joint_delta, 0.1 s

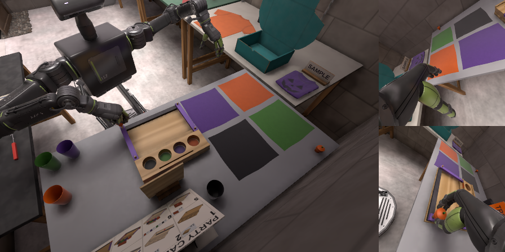R joints 99 67 -83 132 98 -63 8, 351 -146 95, 0 -1 -100, 50 87 0, 23, tips 15 28 124, 25 65 125, 5 67 125, -10 43 56, -22 42 51. L joints 90 99 -61 113 89 -82 20, 366 472 165, 0 -1 -100, -100 -9 0, 96, tips 15 12 123, 21 -106 124, 4 -106 125, -13 -107 122, -28 -104 102. Torso joints 237. Base. Camera 885 -260 725, -37 41 -83, 73 69 1

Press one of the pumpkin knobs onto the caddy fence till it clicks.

R498499499499497502499484t505545476i495474489m500475488r500500500l501500500
